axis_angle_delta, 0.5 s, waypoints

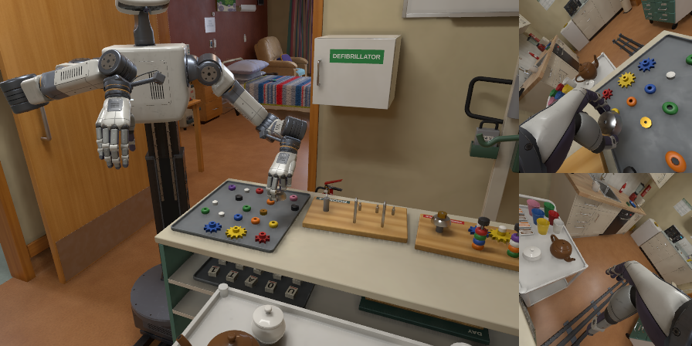R 625 21 329, 0 0 -100, 100 0 0, 96, tips 15 -12 123, 21 106 124, 4 106 125, -13 107 122, -28 104 102. L 433 425 99, 0 -1 -100, -86 52 -1, 48, tips 15 -13 124, 24 -76 125, 7 -77 125, -10 -42 56, -22 -41 52. Base. Camera 1531 250 640, -92 10 -39, 11 99 -2

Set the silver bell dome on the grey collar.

right position: 0.0 0.0 0.0
left position: 0.3 14.2 1.8; rotation: 0.01 0.01 1.00 22.0; gripper: 3.4; thumb: 0.0 -1.0 -0.1; index: -0.1 0.4 0.0; middle: 0.0 0.6 -0.1; ring: 0.0 0.0 0.0; little: 0.0 0.0 0.0
base: 0.0 0.0 0.0
